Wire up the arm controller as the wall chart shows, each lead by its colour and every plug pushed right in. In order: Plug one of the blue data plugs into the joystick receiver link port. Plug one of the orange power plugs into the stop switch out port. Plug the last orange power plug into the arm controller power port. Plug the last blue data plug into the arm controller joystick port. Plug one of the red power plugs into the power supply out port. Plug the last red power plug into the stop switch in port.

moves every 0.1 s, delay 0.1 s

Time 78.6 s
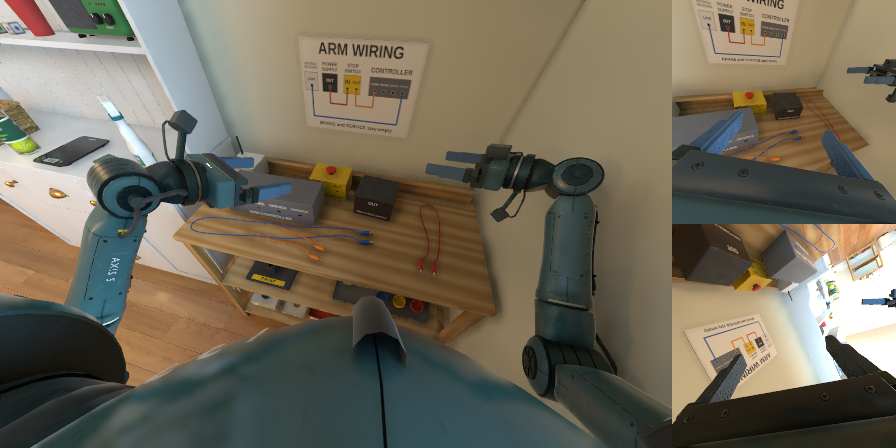C548 R561574361425524562434480427110e589603266 L469570346561540568574502433110e405602266

hold
B501502498
B504506493
B508512486
B512518480
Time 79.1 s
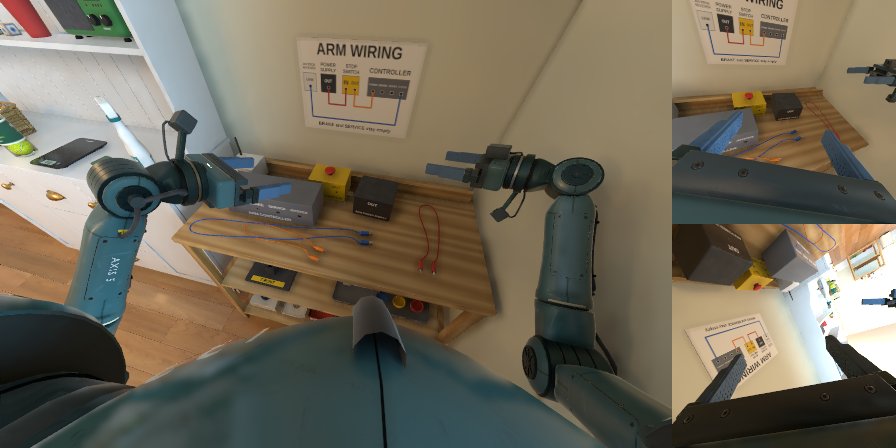C548 R560574361425524562434480427110e589603266 L469570346561540568574502433110e405602266

B516524474
B519529468
B522533464
B524535461
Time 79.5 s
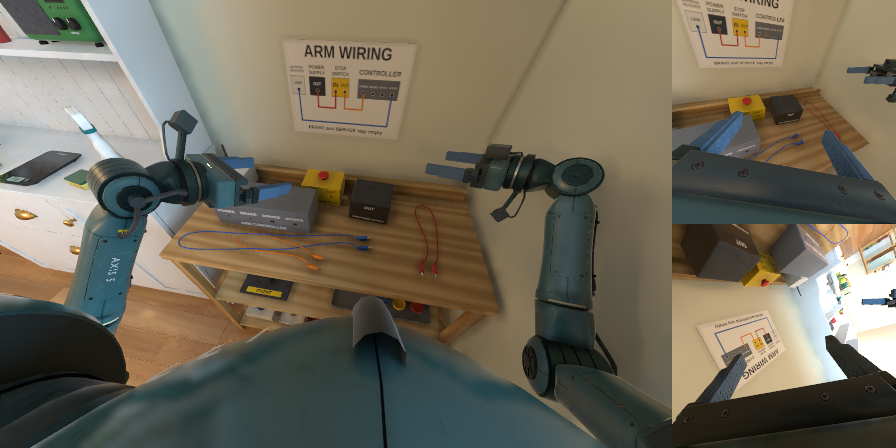C548 R561574361425524562434480427110e590603266 L469570346561540568574502433110e406602264

B525535460
B525535459
B524535460
B523534462
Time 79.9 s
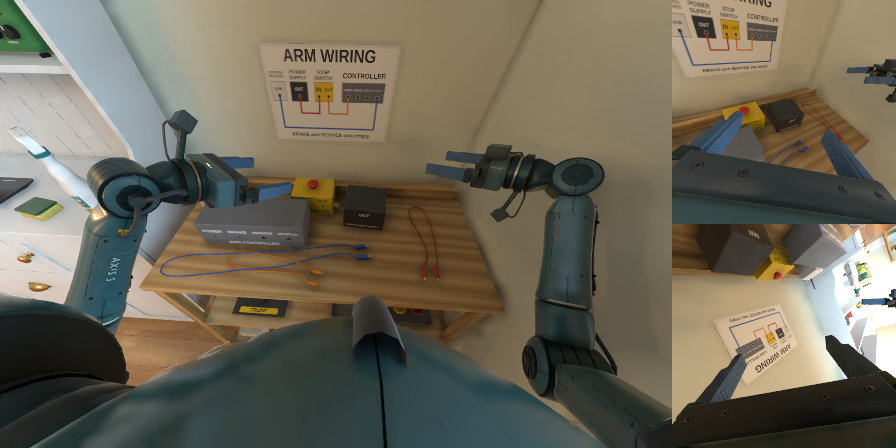C548 R561574361425524562434480428110e590603266 L469570346561540568574502433110e406602263

B521530466
B517525471
B514521477
B510516483
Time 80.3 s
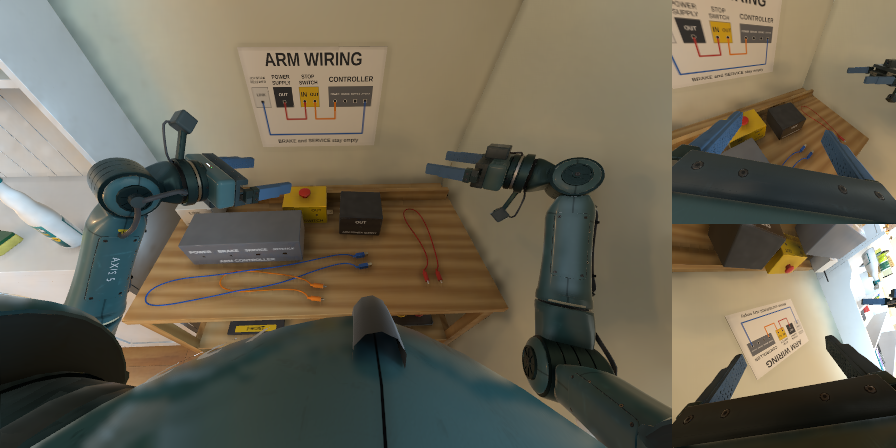C548 R561574361425524562434480428110e589602266 L469570346561540568574502433110e405602264

B506510490
hold
hold
hold
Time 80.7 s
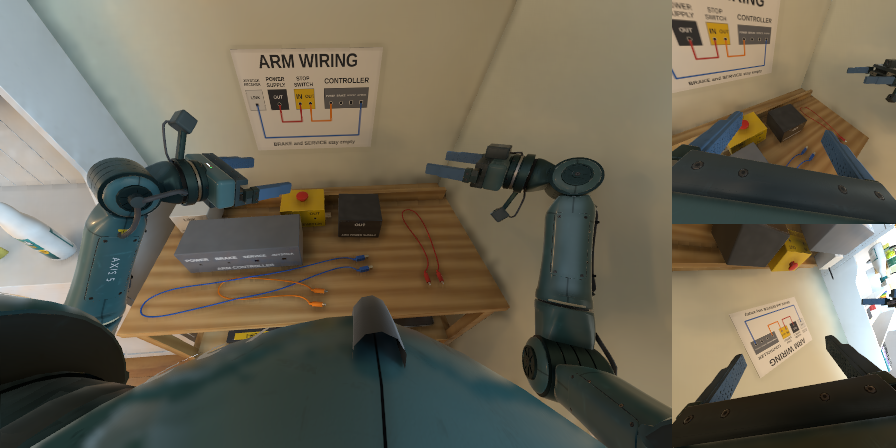C548 R561574361425524562434480428110e589603266 L469570346561540568574502433110e405602266

hold
hold
hold
L505506500499501502460
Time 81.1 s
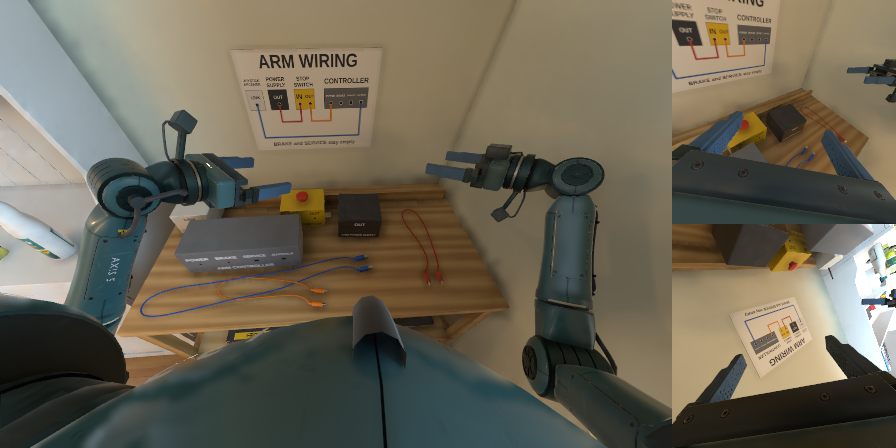C548 R561574361425524562434480428110e589603266 L469570346561540568574502433110e405602266

L511514501497502505460
L520525503495504509460
L528535503493506513460
L533542503492508515460
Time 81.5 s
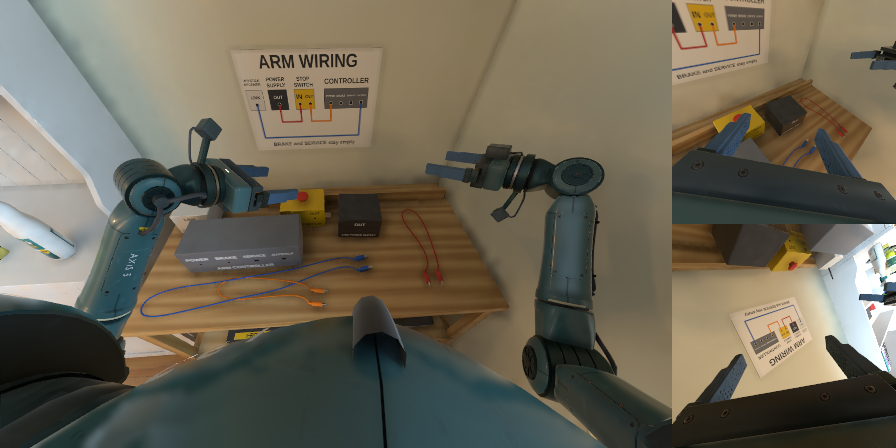C548 R561574361425524562434480428110e589603266 L475578347560549564571505429085e406602269

L534544503492508516460
L534544503492508516460
L534544503492508516468e528501525
L533544503491508516500e531501524
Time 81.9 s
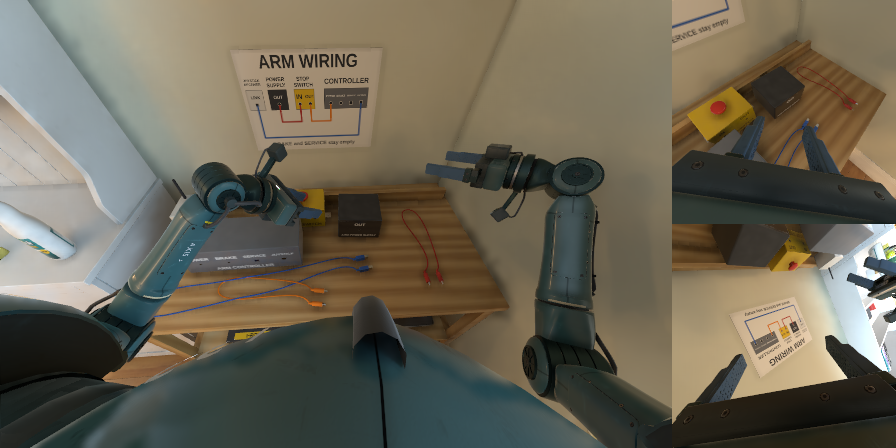C548 R561574361425524562434480428110e589603266 L489596348553569550560512421049e412601279

L533544503491509516500e532500523
L533544502490510515500
L533544501490510514500
L533543502490510513500
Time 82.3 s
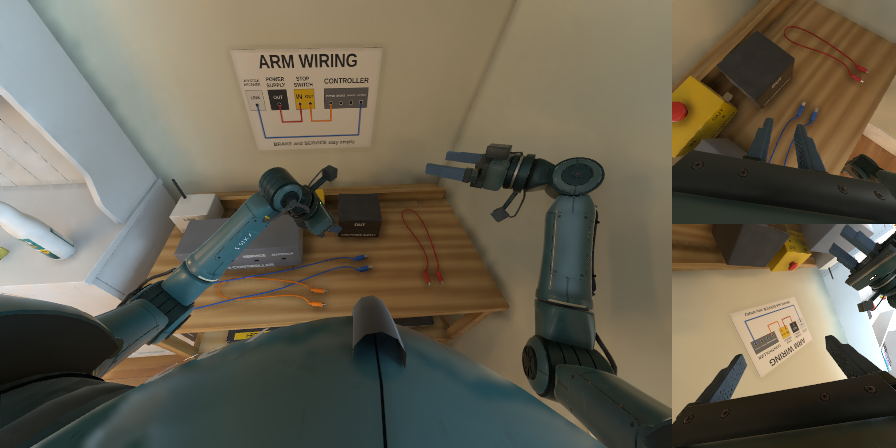C548 R561574361425524562434480428110e589603266 L503615349541585533546512412031e426601289

L532542502490510513500
L531540502490510513500
L530539502490510512500
L526533501492508510500
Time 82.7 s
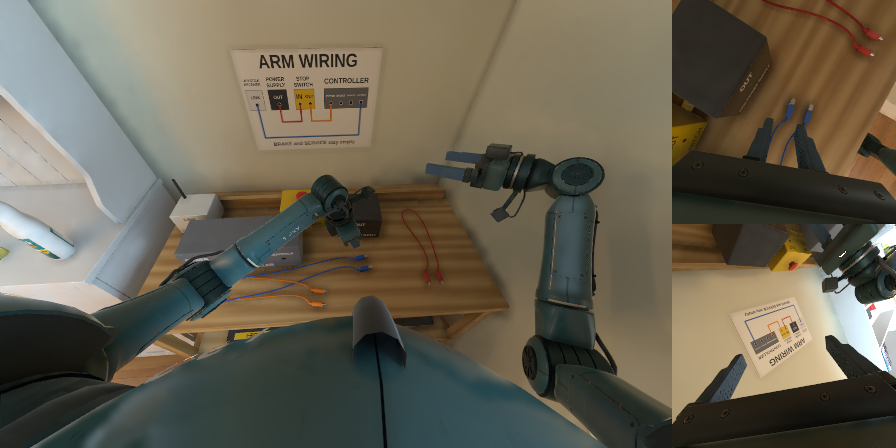C548 R561574361425524562434480428110e589603266 L517632350527595515531506405031e441598297

L520526501494506508500
L513518501496504505500
L508511501497503503500
L504505500
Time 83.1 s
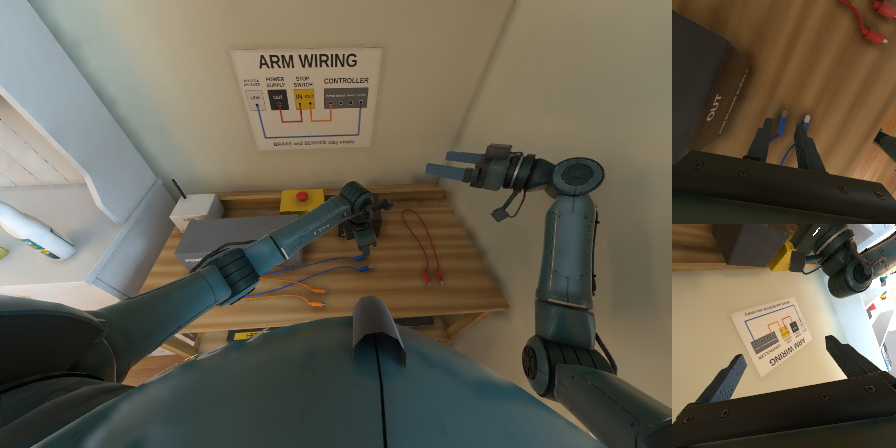C548 R561574361425524562434480428110e589602266 L524643351518598504523500403031e455593302

hold
hold
hold
hold
hold
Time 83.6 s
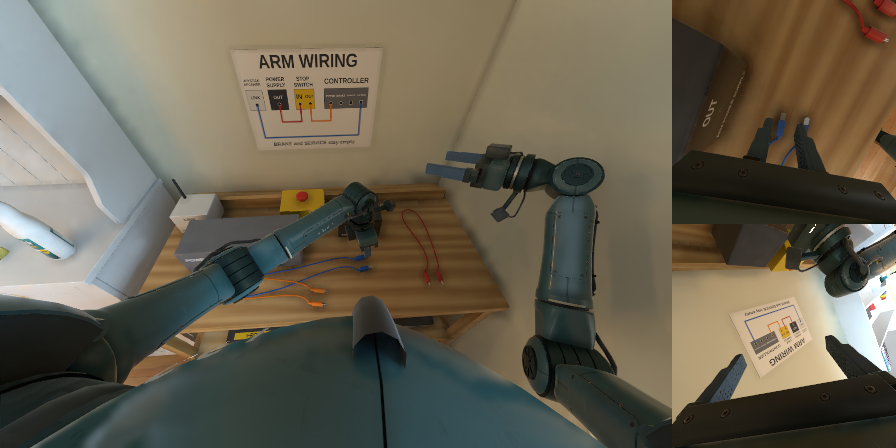C548 R561574361425524562434480428110e589603266 L525643350517598503522500402031e457593302

hold
L501506501e505503497
L503513502500499500500
L504519501
L504519502501499500500
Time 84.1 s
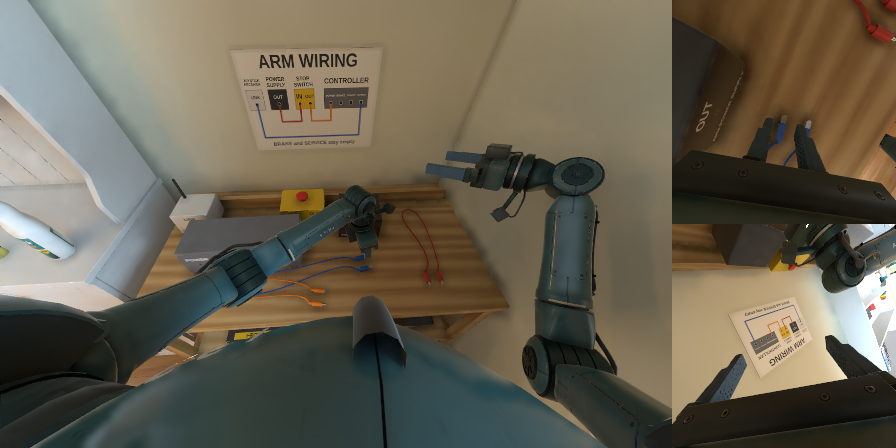C548 R561574361425524562434480428110e589602266 L526647351517598503523499403031e459593301

L502518501
L501513500
L500509500
L500506500
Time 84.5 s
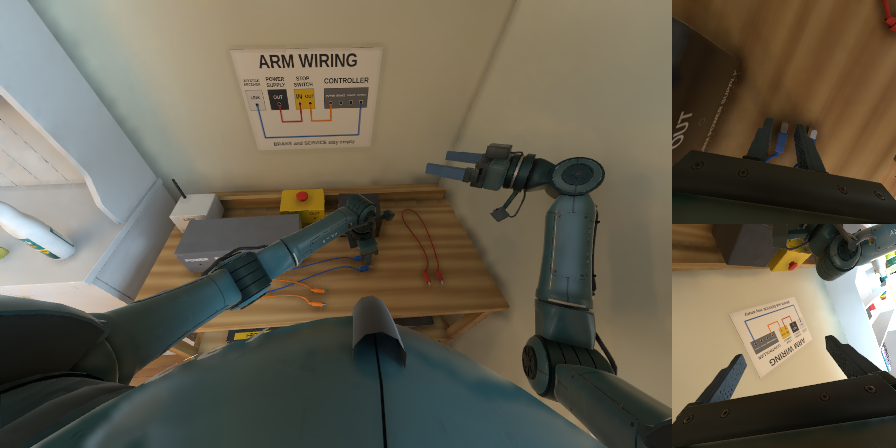C548 R561574361425524562434480427110e589602266 L527653351517598504523500403031e461594300

hold
hold
L500500500500500500470
hold
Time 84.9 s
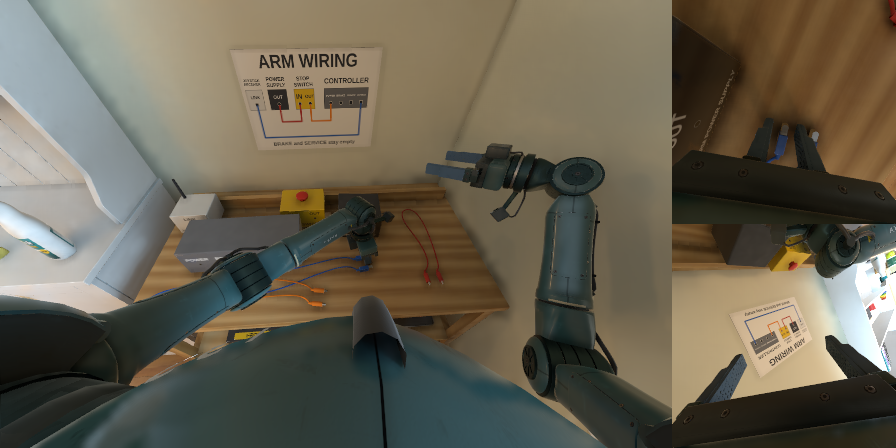C548 R561574361425524562434480427110e589602266 L527654351517598504523500403031e461594300

hold
hold
hold
hold
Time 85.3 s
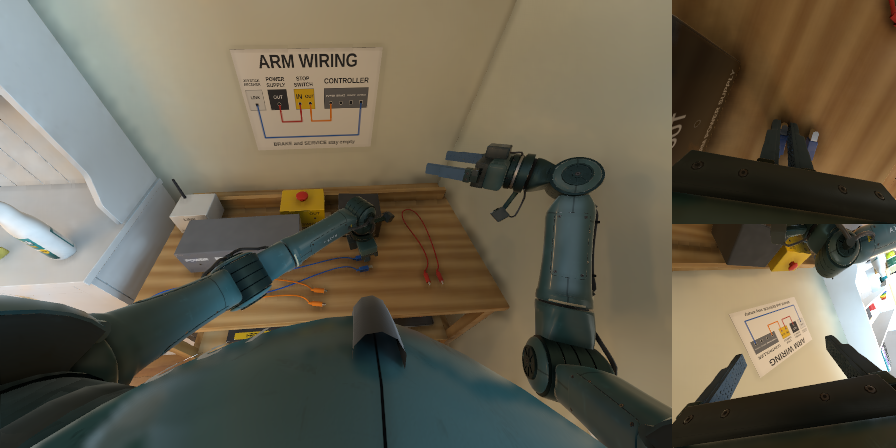C548 R561574361425524562434480428110e589602266 L527654351517598504523500403011e461594300

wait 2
R498501500501499498460 L500493500
R495503499503497496460 L500486500
R490506498506494493460 L498479501500498499500
R486508497509492490460 L496477501500495498500
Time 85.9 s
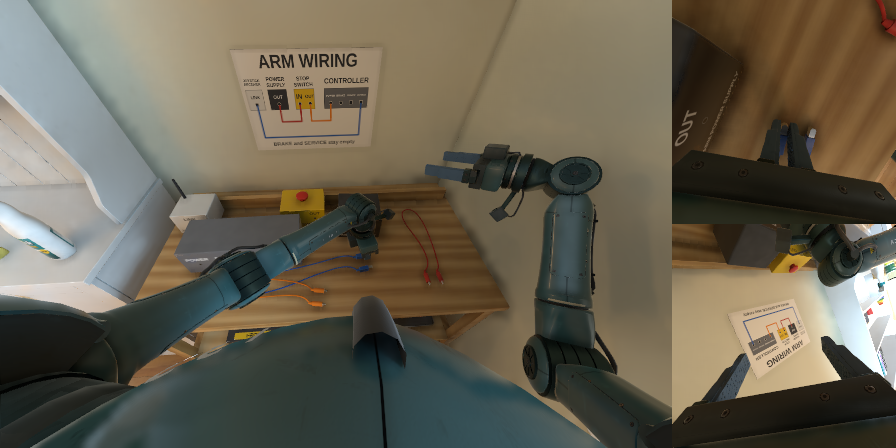C548 R559575361424525560435485425095e589602266 L527651351517598504523500403011e460594300

R483509497510490488460 L493480501500490496500
R482510497511490487460 L490486501500485495500
R482511497511490487462 L487490502500482494500e485511490
R483511497511490487500 L487491502500482494500
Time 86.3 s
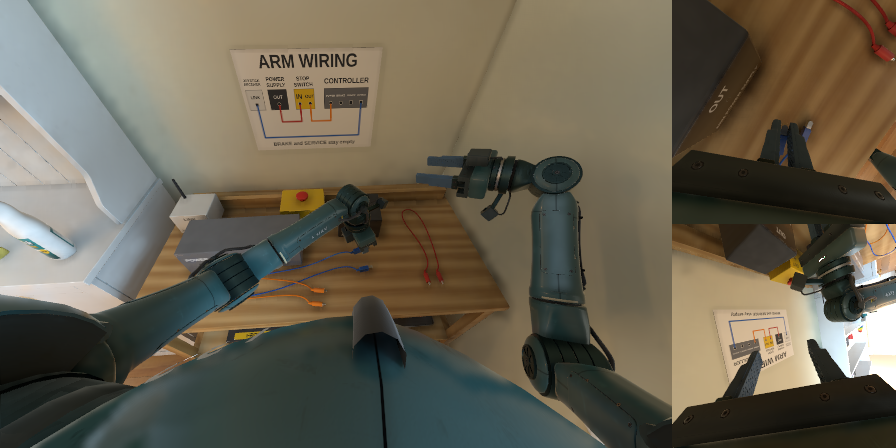C548 R552579360421530554446507416059e589602267 L523643352522597508539499408011e455595300

R483510497510489487500 L487492502499482494500
R483510497510489487500 L488492503500482494500
R483510497511489488500 L487491503500482493500
R483511496511488489500 L487491502500482493500e483507492
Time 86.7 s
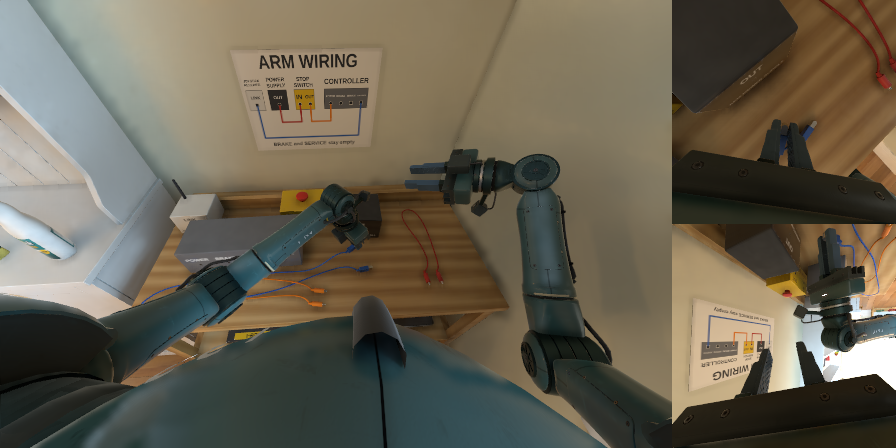C548 R545583359419537546463529412034e589601268 L518640353528595514562494421011e449600295

R483510496511488489500 L487492502499483493500e481504495
R483510497511488490500 L487491502498483492500e483504494
R483510497511487490500 L487491502498483491500
R483510497511487490500 L488491502498483491500
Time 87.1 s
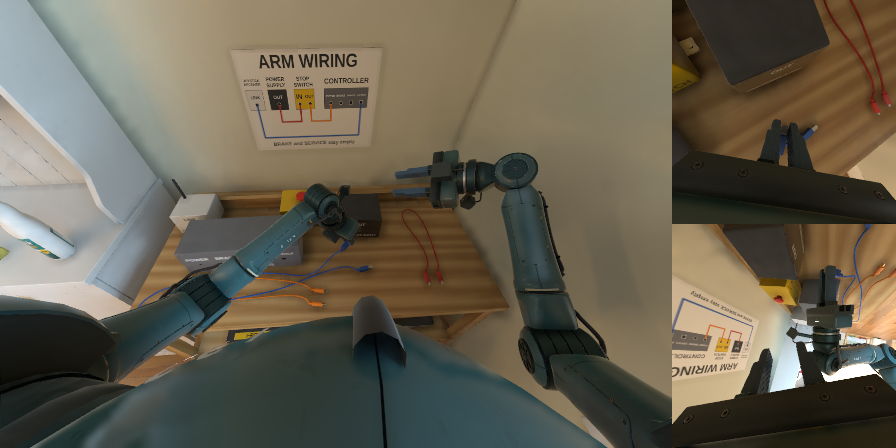C548 R538588357418543538484547413034e588600270 L512636354534592521578485440011e441602292

R484510497512487490500 L487491502498484492500
R484511497511487491500 L487491503498484491500
R483511496511487491500 L487491503497483491500
R483510496511486491500 L487491503497483491500
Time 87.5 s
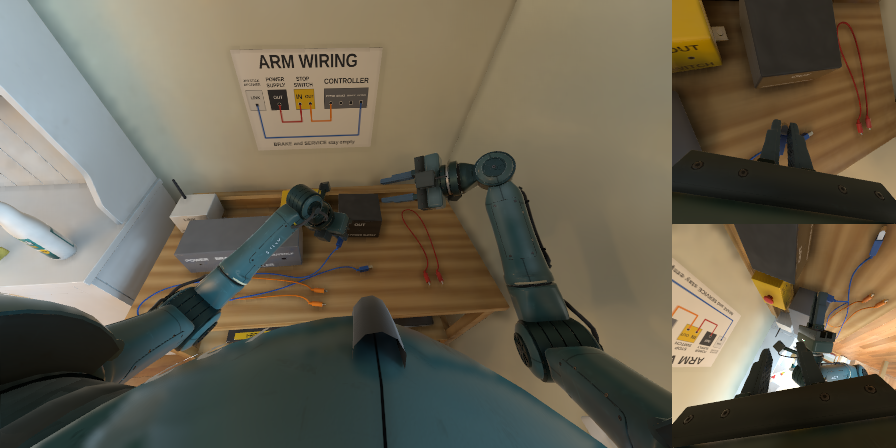C548 R531592356418549530508561421034e587599273 L507632355540588527588473460011e437605287

R483509497512486492500 L487491502497484491500
R483510497511486493500 L487491502497484490500
R483510496511485494500 L487491502497484490500
R484510496511485494500 L487490502497485489500
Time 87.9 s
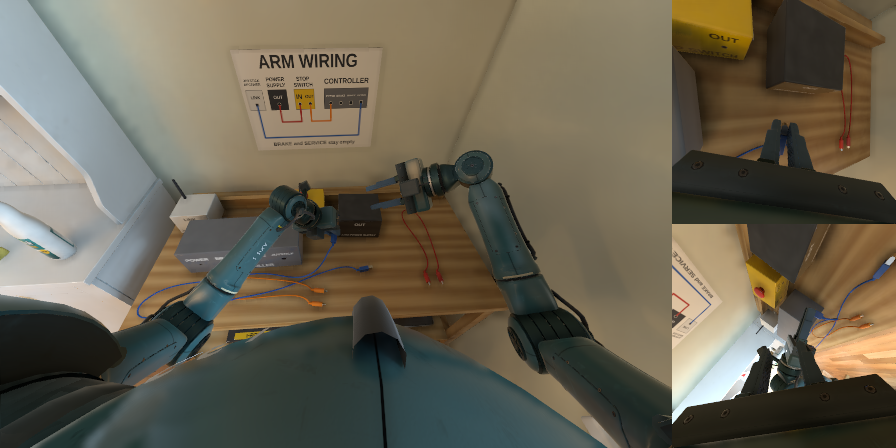C548 R524596355419554521530571436034e585597276 L501628356544583533590459483011e434608282

R484510497511485494500 L488491502496485489500
R483510497511485493500 L487491502495485489500e502507486
R484510497511485494500 L487490502495486489500
R484510496511485494500 L487490503496486488500
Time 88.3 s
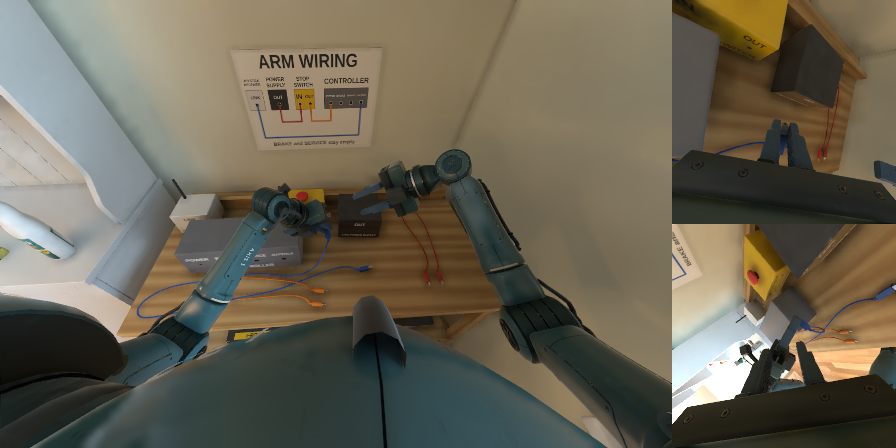C548 R517600353420559512549576457034e582595279 L496624356549578539583445505011e433610276

R484510496511485495500 L488491503496486489500
R483510496511484496500 L488492502496486489500
R484510497510484497500 L490492502497489491500
R484509497510483497500 L492494501497491493500
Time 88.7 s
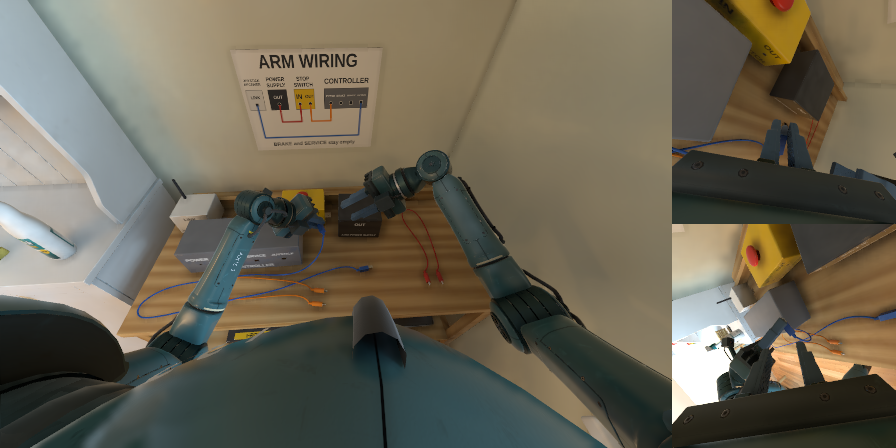C548 R510605352422562504561577482034e579594283 L490620357553572545570433524011e434612271

R484510497510483497500 L494495501498494495500
R483510497511483497500 L496498501499496497500
R484510496510484497500
R485509496510485498500
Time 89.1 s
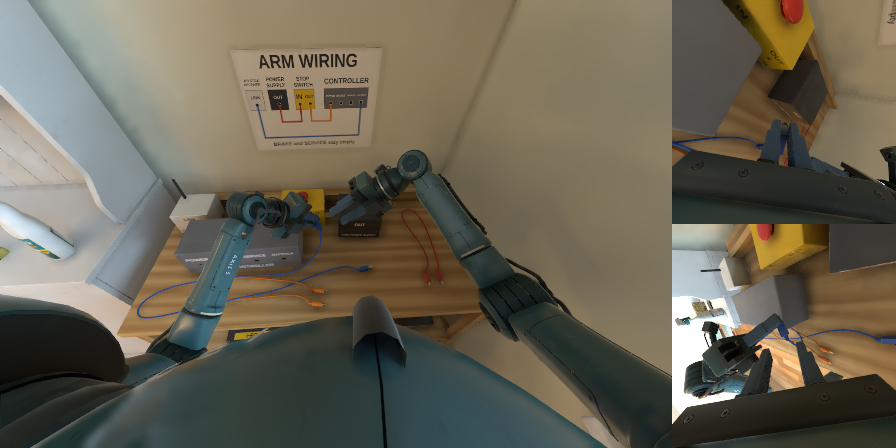C548 R503609350425566494565575509034e574591287 L488619358554570547564429531011e435613269

R488508497508487498500
R490506498506489498500
R493504499504493499500
R495503499503496499500
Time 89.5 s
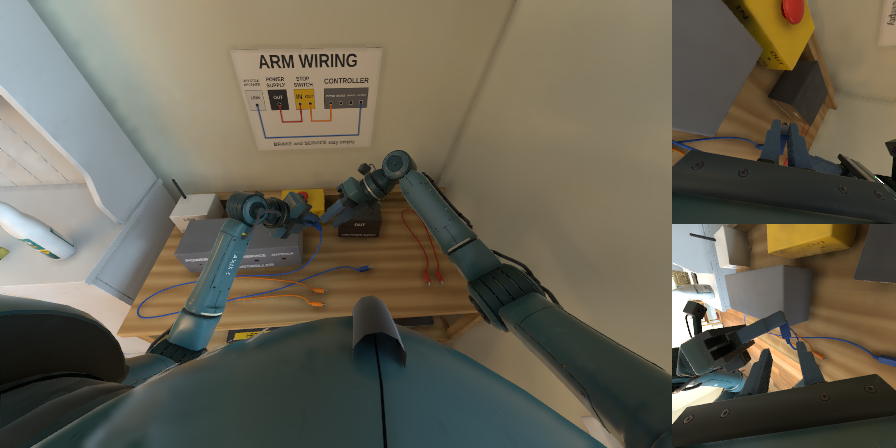C548 R499612349428569488564572529034e570589289 L488619358554570547564429531011e435613269

hold
R500500500501499500500
hold
hold
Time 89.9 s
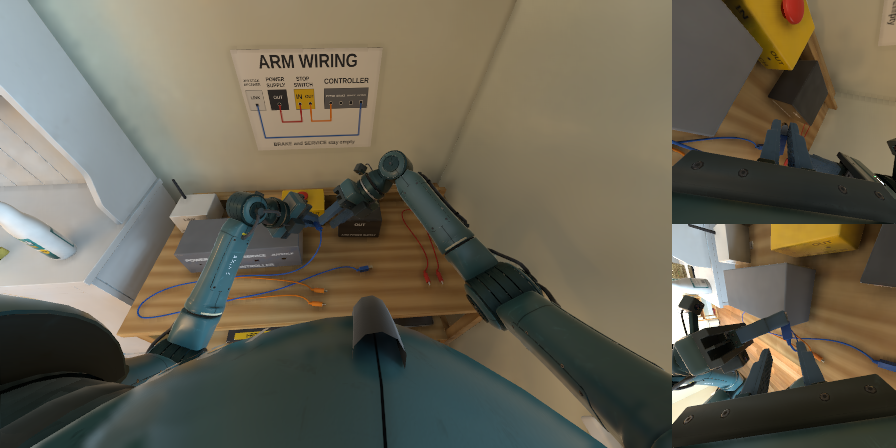C548 R498612349429569487563571532034e569588290 L488619358554570547564429531011e435613269

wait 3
R497505501500501500500
R495510502
R492513502500501500500
R490513502500501500500
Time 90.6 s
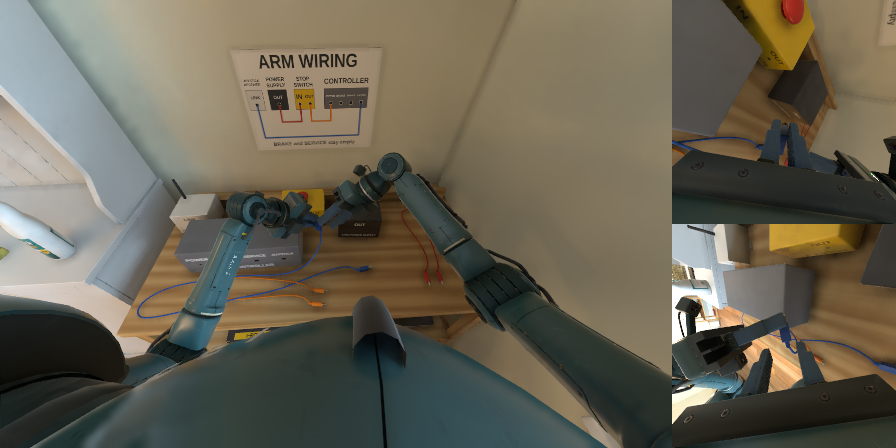C548 R497614350429569488563571532034e568589290 L488619358554570547564429531011e435613269

R489511502500501500500
R490509502
R492506502
R494504502
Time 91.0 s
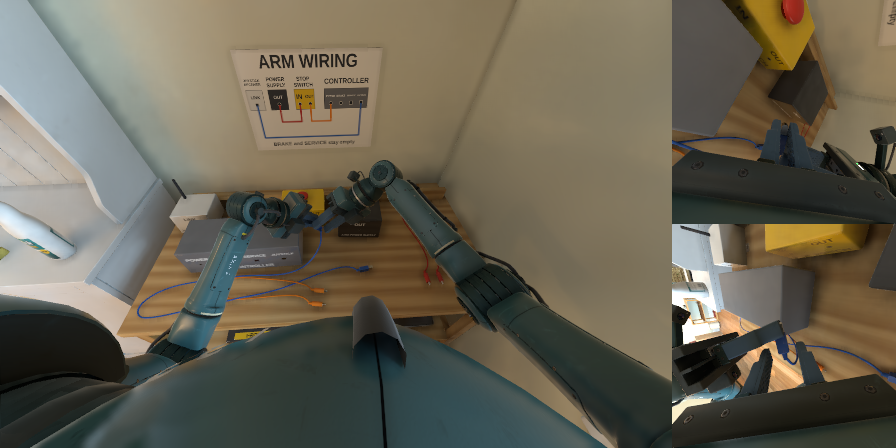C548 R493619350429569489564571531034e565589290 L488619358554570547564429531011e435613269

hold
hold
hold
R500500500500500500466
hold
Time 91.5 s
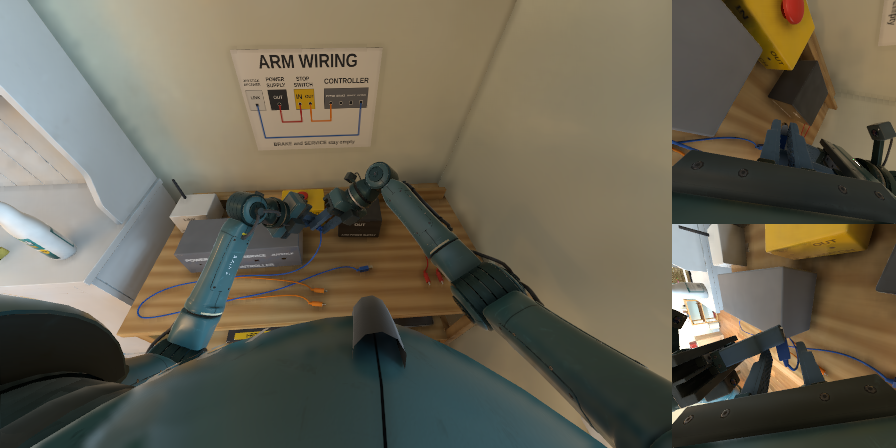C548 R491620351429569489564571531034e563589290 L488619358554570547564429531011e435613269

hold
hold
hold
hold
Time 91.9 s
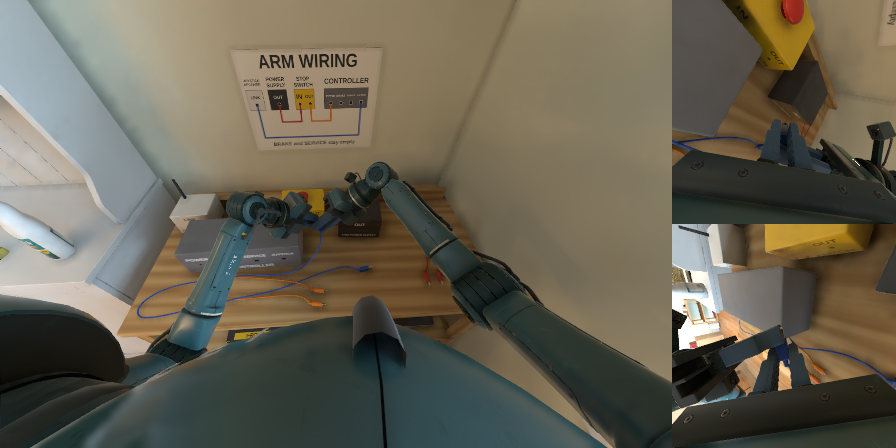C548 R491620351429569489564571531014e563589290 L488619358554570547564429531011e435613269

hold
hold
L500500500500500500515
hold
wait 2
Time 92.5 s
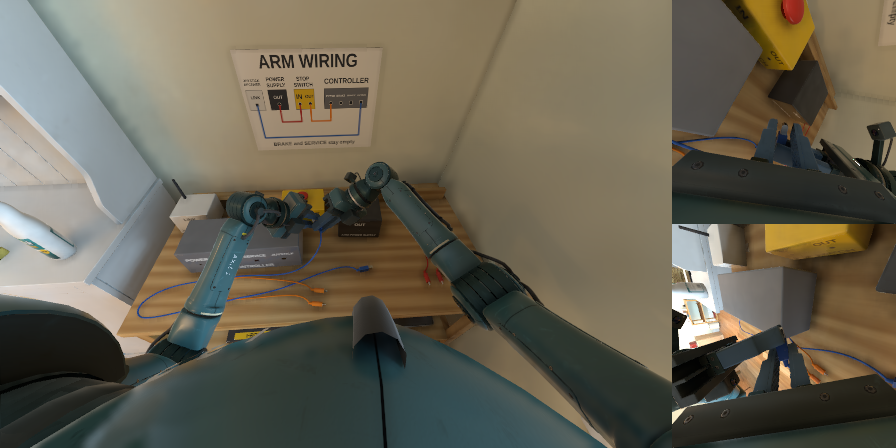C548 R491620351429569489564571531014e563589290 L488619358554570547564429531024e435613269

L499498499
L496495496
L491489492
L486482488
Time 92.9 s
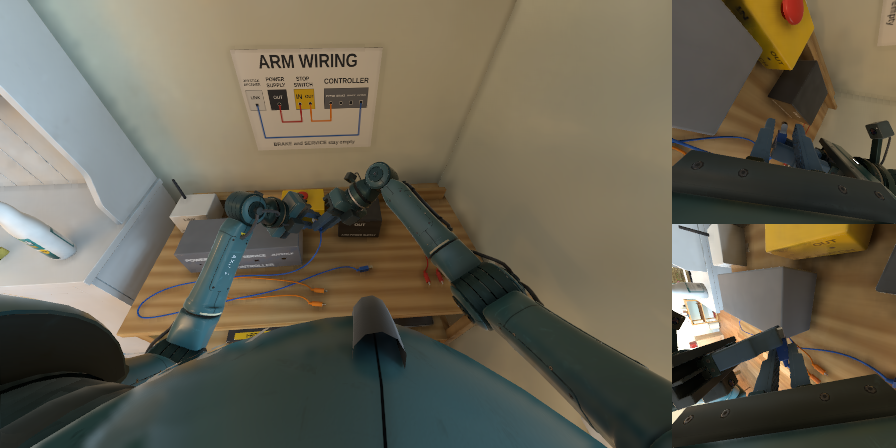C548 R491620351429569489564571531014e563589290 L488618357554570547564430531026e434613269

L483477485
L480475483
L480475483
L483478485
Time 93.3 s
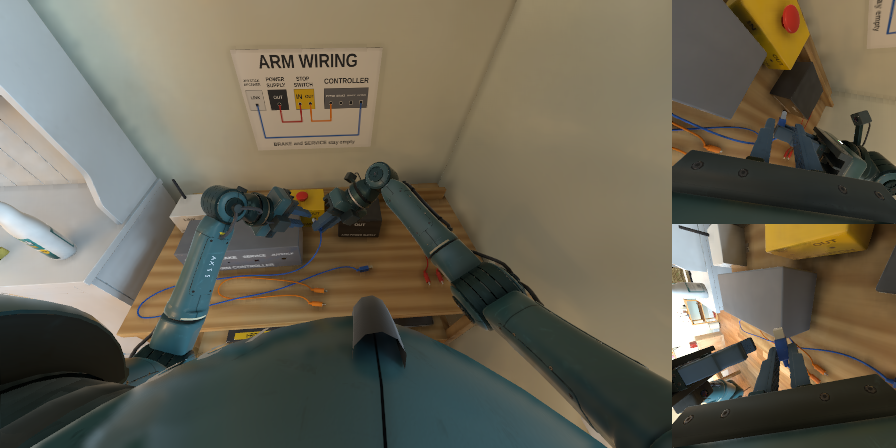C548 R491620351429569489563571531014e563589290 L481609351554569548564429531026e429613267

L488484489
L492490493
L496494497e501500501
hold
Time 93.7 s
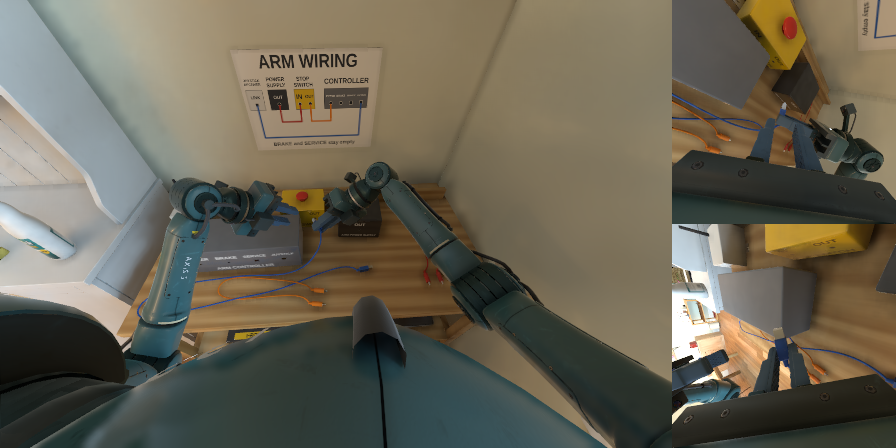C548 R491620351429569489564571531014e563589290 L475602346554570548564429531026e425612267

L500499500
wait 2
R501500500
R502500500
R503500499 B500501501
